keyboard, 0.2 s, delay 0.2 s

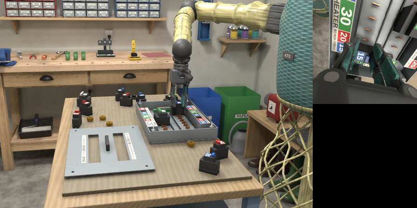R 105 441 1407, -3 100 0, -98 -2 -18, 33. Base. Camera 528, 1 31 95, 100 -2 0

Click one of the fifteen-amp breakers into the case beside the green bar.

> f3 x10
